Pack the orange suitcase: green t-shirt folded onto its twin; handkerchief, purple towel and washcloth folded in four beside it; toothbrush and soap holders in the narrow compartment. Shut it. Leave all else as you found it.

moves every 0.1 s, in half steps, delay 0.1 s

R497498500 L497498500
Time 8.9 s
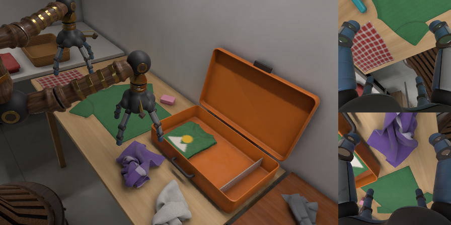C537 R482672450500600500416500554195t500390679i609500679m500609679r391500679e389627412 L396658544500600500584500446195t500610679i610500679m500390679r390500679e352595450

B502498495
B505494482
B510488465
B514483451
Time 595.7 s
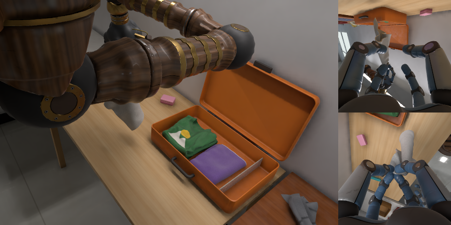C537 R469619481510598518404514478007t500485674i515499674m499512673r486499673e544562404 L408659495598518498489570571060t500540679i540500679m500460679r460500679e273612423

hold
hold
hold
hold
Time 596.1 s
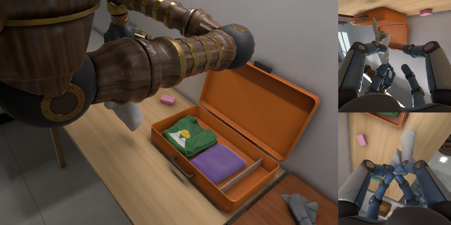C537 R469619481510598518404514478007t500485674i515499674m499512673r486499673e544562404 L408659495598518498489570571060t500540679i540500679m500460679r460500679e273612423

hold
hold
hold
hold
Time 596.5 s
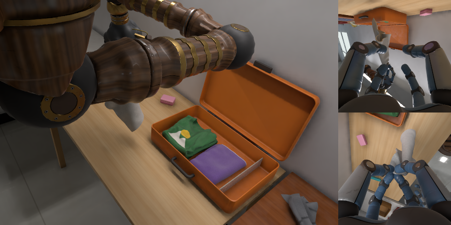C537 R469619481510598518404514478007t500485674i515499674m499512673r486499673e544562404 L408659495598518498489570571060t500540679i540500679m500460679r460500679e273612422

hold
hold
hold
hold
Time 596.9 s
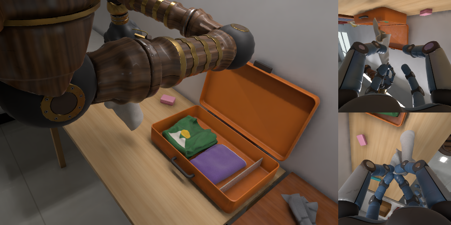C537 R469619481510598518404514478007t500485674i515499674m499512673r486499673e544562404 L408659495598518498489570571060t500540679i540500679m500460679r460500679e273612422

hold
hold
hold
hold
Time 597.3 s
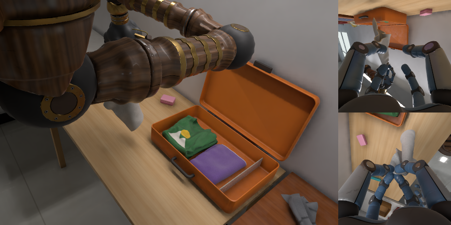C537 R469619481510598518404514478007t500485674i515499674m499512673r486499673e544562404 L408659495598518498489570571060t500540679i540500679m500460679r460500679e273612423

hold
hold
hold
hold
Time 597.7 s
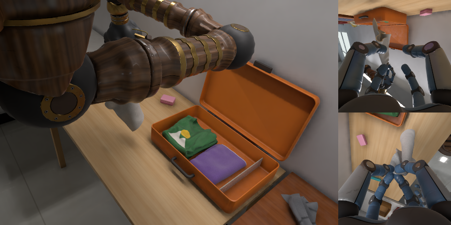C537 R469619481510598518404514478007t500485674i515499674m499512673r486499673e544562404 L408659495598518498489570571060t500540679i540500679m500460679r460500679e273612423

B499503498
B498509495
B496518490
B494526486
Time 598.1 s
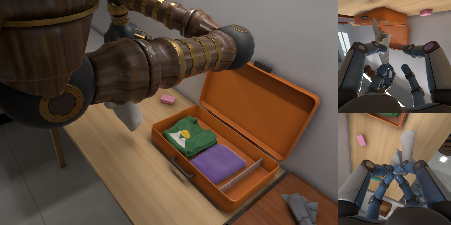C537 R469619481510598518403514478007t500485674i515498674m499512673r486499673e542562403 L408659495598518497489570571060t500540679i540500679m500460679r460500679e272612424

B492533482
B490539478
B489544475
B488548473
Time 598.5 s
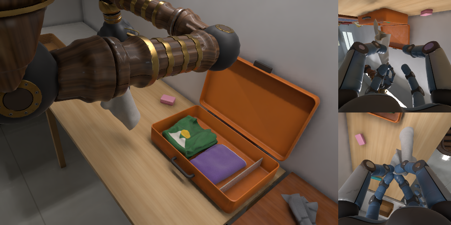C537 R462619482511598518402514484007t500485674i515498674m499512673r486499673e532562400 L402659500598518492493570571060t500540679i540500679m500460679r460500679e263612435

B488552470
B488555468
B487557468
B486557468
